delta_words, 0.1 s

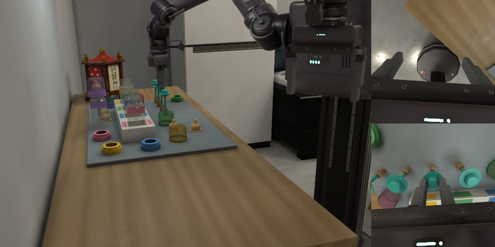R -104 270 1359, 0 100 0, 24 0 -97, 22. L 254 154 670, 0 100 0, -77 0 63, 110. Base. Camera 384, -1 30 95, 100 3 0

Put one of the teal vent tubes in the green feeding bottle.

R left 1 up 4 close 4 L right 0 B500500500
